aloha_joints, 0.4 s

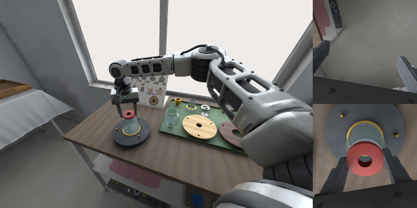R joints 103 26 -107 77 104 -81 67, 525 -134 138, 0 0 -100, 32 95 0, 56. L joints 170 46 -128 91 -39 115 -121, 307 274 471, 0 -1 -100, -34 94 -1, 110. Torso joints 355. Base. Head -31 35. Camera 116 -45 466, 71 -42 -57, -51 -86 0
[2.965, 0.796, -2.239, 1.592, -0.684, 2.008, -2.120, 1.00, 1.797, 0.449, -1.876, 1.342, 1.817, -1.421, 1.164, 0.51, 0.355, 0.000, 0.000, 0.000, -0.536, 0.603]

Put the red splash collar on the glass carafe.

[2.962, 0.795, -2.240, 1.590, -0.685, 2.007, -2.121, 1.00, 1.789, 0.444, -1.898, 1.340, 1.819, -1.395, 1.161, 0.42, 0.355, 0.000, 0.000, 0.000, -0.535, 0.602]
